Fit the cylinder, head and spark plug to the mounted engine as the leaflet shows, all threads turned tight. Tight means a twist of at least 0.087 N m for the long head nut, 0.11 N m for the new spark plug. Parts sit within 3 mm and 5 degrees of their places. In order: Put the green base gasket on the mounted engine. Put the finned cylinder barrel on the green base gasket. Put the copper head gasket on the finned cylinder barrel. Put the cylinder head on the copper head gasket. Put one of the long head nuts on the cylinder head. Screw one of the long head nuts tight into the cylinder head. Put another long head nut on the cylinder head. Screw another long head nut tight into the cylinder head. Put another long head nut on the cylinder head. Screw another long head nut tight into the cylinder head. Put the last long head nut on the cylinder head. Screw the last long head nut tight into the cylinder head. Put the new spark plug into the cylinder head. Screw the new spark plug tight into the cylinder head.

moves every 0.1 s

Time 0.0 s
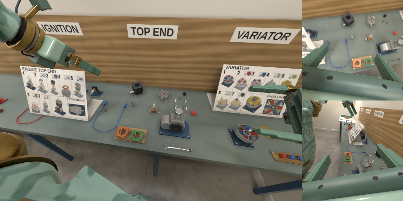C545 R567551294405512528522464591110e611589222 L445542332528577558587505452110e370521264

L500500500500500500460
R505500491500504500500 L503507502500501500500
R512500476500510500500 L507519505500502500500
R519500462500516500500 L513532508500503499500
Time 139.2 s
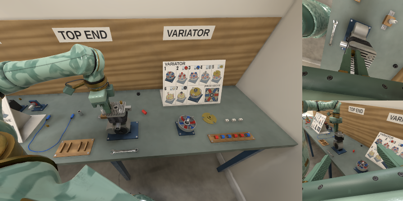C545 R581552268423512563556464575110e605598187 L455587321500600500489500599009e386541302

L501500500500557500500
L501500500500558500500
L501500500500558500500
L501500500500557500500
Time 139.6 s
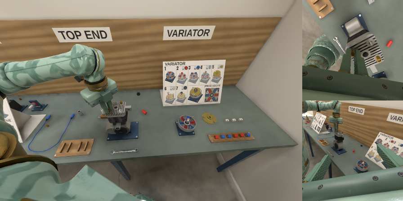C545 R581552268423512563556464575110e605598187 L455587321500600500561500579009e386542302

L501500500499557500500
L501500500499557500500
L501500500500557500500
L501500500500557500500
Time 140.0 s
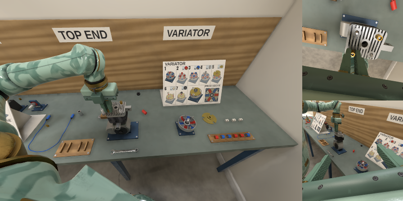C545 R581552268423512563556464575110e605598187 L455587321499600500600501494009e387544302

L501500500500557500500
L501500500500557500500
L501500500500557500500
L501500500500557500500e500501500
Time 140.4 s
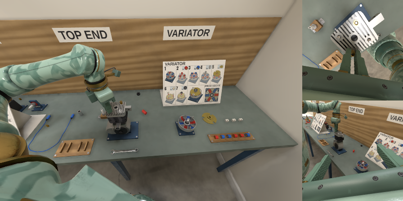C545 R581552268423512563556464575110e605598187 L455587321499600500568501427009e387546303

L501500500500558500500
L501500500499554500500
L501500500499533500500
L501500500500511499500
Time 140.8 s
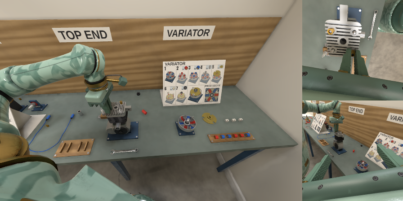C545 R581552268423512563556464575110e605598187 L455587321499600500495500400009e387546303

hold
L501500500500500500500
hold
hold
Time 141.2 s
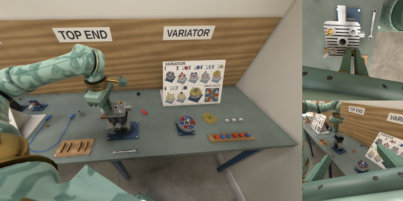C545 R581552268423512563556464575110e605598187 L455587321499600500490500401009e387546303

L500500500500500500500
hold
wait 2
L501500500500498500510
L501500500500493500508
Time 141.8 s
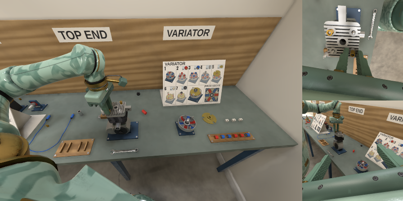C545 R581552268423512563556464575110e605598187 L455587321499600500491500400020e387546303

L500500500500475500500
L499500500501456499500
L499500499501447500500
L500499499500445500500
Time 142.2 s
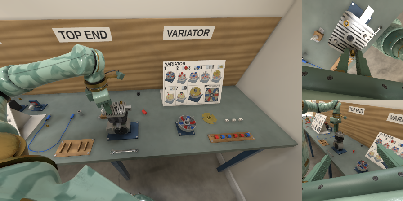C545 R581552268423512563556464575110e605598187 L455587321500600500555500416017e387545302

L501499500500445500500
L500500500500445500500
L500500499500445500500
L500499500500446500500
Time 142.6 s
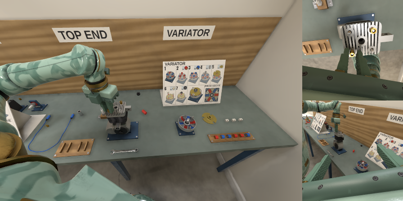C545 R581552268423512563556464575110e605598187 L455587321500600500599500485017e387544302

L499499500501446500500
L499500500501445500500
L500500499500445500500
L500500499500445500500
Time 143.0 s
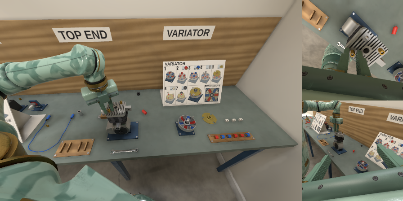C545 R581552268423512563556464575110e605598187 L455587321500600500578500563017e386542302

L500500500500445500500
L500499500500446500500
L500499500500446500500
L500500499501445500500
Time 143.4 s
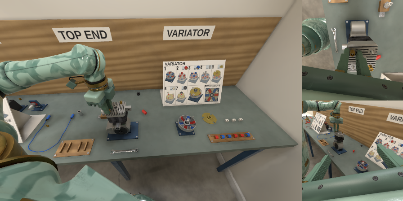C545 R581552268423512563556464575110e605598187 L455587321499600500506500600017e386541302

L500500499501445500500
L500499500500445499500
L500499500500445499500
L500500500500449500500
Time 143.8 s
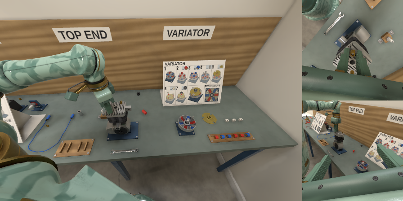C545 R581552268423512563556464575110e605598187 L455587321500600500430500572017e386540302

L500500500500469500500
L500499500500489500500
hold
hold
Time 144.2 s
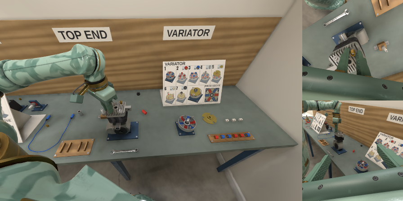C545 R581552268423512563556464575110e605598187 L455587321500600500418500557017e386540302

L500500499500501500483
L500500499500506500500
L500500499500525500500
L500500499500546500500
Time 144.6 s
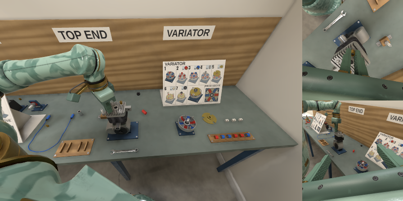C545 R581552268423512563556464575110e605598187 L455587321500600500436500577009e386540302

L500500499500555500500
L500500499500557500500
L500500500500557500500
L500500500500557501500
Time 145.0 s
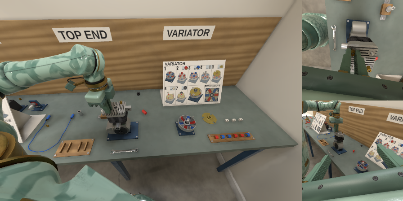C545 R581552268423512563556464575110e605598187 L455587321500600500506500600009e386542302

L500500500500556501500
L500500500500556500500
L500500500500557500500
L500500500500557500500
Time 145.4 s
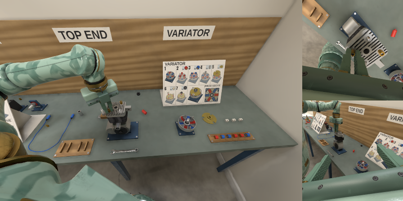C545 R581552268423512563556464575110e605598187 L455587321500600500586500551009e386543302

L500500500500557500500e501499500
L500500500500557500500
L500500500500557500500
L500500500500557500500
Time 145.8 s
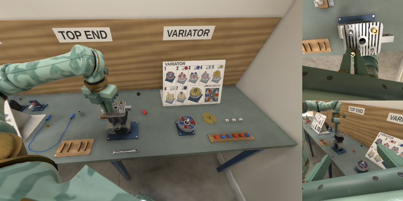C545 R581552268423512563556464575110e605598187 L455587321500600500595500468009e386543302

L500500500500557500500
L501500500500555500500
L501500500500548501500
L501500500500539500500
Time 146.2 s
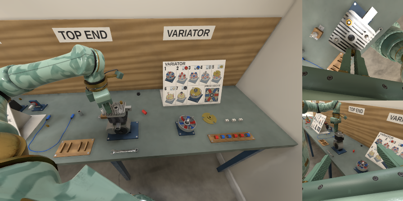C545 R581552268423512563556464575110e605598187 L454587321499600500546500411009e387545302

L501500500500530500500
L501500500500523500500
L501500500500517500500
L501500500500512500500
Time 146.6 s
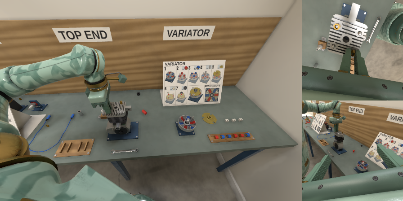C545 R581552268423512563556464575110e605598187 L455587321499600500516500401010e387546302

hold
hold
L500500500500501499514
hold
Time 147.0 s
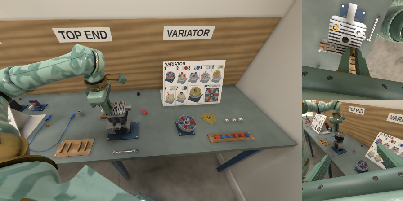C545 R581552268423512563556464575110e605598187 L454587321500600500512500401024e387546302

L500500500500500500500
hold
hold
hold
L495486500501493499500
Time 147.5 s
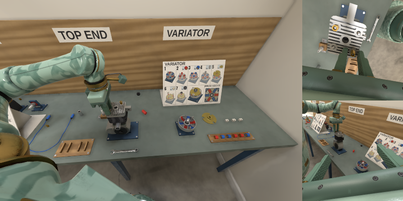C545 R581552268423512563556464575110e605598187 L454586321500600500514500401024e387546302

L486472501501485497500
L470470503502474494500
L455476506502465493500
L446491507504460493500e467464430
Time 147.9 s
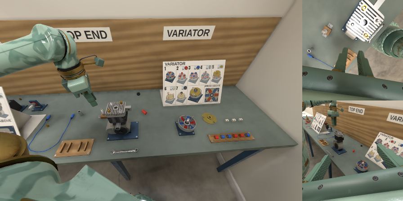C545 R581552268423511563556464575110e605598187 L439575323508600505555500416024e376535287

L444508508505459493500e476471428
L445520509507460494500e485481435
L446527509508460496500e492489446
L448532508508460497500e496495458
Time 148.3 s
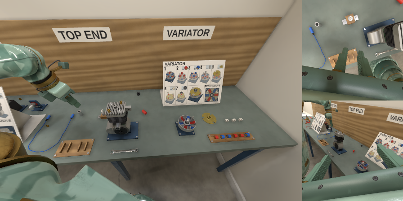C545 R581552268423511563556464575110e605598187 L415585327508597521593500464024e369525259

L449535508509460498500e499498470
L450537508509459499500e499500480
L450537507509459501500e499503490
L449537507509459503500e499506500
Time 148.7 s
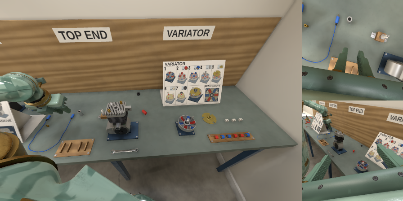C545 R581552268423512563556464575110e605598187 L392601330491594534597500525024e368526250

L449537506509459504500e499509508
L449537506508460505500e498512515
L447536505508460506500e499515523
L446534504507459507500e501515532
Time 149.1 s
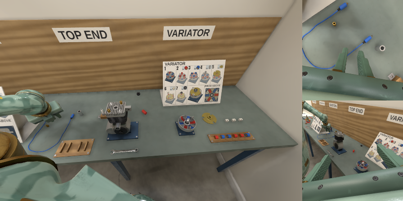C545 R581552268423512563556464575110e605598187 L369617331464588531565500576024e368531255

L447530504505460508500e503515537
L452524503503465508500e505514536
L461517502502472507500
L479509501501484505500
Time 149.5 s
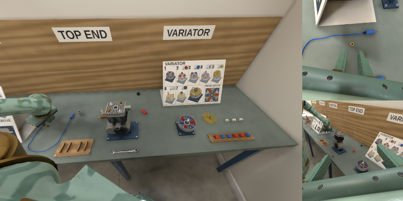C545 R581552268423512563556464575110e605598187 L349626332445582513522500597024e369536269

L494502501
L501499501500499501500
hold
L501500501
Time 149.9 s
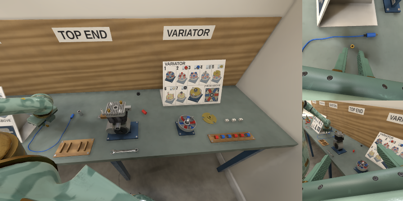C545 R581552268423512563556464575110e605598187 L349626332443582512520500598024e370536271

L499502501
L493512501
L488522502500499499500
L487523503
